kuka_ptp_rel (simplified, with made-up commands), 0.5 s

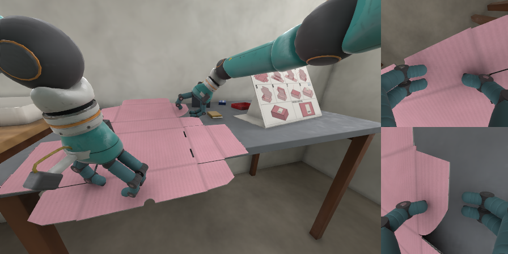R joints 92 39 -59 30 -66 57 -98, 761 -165 49, 36 57 -73, 18 -82 -55, 48, tips 0 -33 130, 12 32 130, -12 32 130. L joints 103 50 -94 117 -113 64 157, 439 57 -8, 18 -11 -98, 49 87 -1, 48, tips 0 33 130, 12 -32 130, -12 -32 130. Torso joints 414. Base. Camera 189 -26 204, 90 -26 -36, -28 -96 0

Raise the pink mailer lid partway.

R: PTP_REL {A1 0.69, A2 -2.54, A3 -2.04, A4 3.62, A5 -2.32, A6 -3.81, A7 6.16}
R: GRIP(47.7)
L: PTP_REL {A1 0.54, A2 0.42, A3 0.45, A4 0.49, A5 0.76, A6 0.47, A7 -0.14}
L: GRIP(49.5)
